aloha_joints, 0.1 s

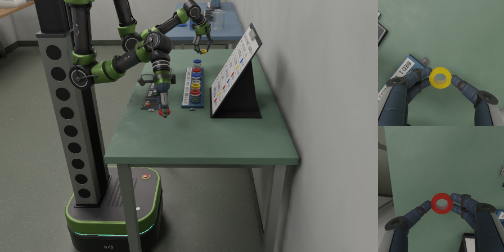R joints 14 -14 134 -36 -98 -129, 349 -357 93, 0 -1 -100, -20 98 -1, 34, tips 0 -26 145, 12 26 147, -12 26 146. L joints 15 1 119 -15 -83 -160, 484 362 92, 0 0 -100, 78 63 0, 34, tips 0 26 145, 12 -25 146, -12 -25 146. Torso joints 656. Base. Camera 500 -1462 655, -5 87 -49, 100 4 -2
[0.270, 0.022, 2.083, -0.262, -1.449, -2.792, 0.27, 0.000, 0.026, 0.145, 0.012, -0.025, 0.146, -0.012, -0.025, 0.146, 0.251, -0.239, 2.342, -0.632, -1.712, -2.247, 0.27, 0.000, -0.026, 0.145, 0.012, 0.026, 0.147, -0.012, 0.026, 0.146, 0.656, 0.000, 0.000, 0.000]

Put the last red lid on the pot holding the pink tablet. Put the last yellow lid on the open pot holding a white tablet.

[0.135, -0.034, 2.164, -0.285, -1.482, -2.766, 0.15, 0.000, 0.019, 0.143, 0.012, -0.019, 0.145, -0.012, -0.019, 0.144, 0.042, -0.240, 2.363, -0.637, -1.746, -2.239, 0.15, 0.000, -0.018, 0.143, 0.012, 0.019, 0.145, -0.012, 0.020, 0.145, 0.656, 0.000, 0.000, 0.000]
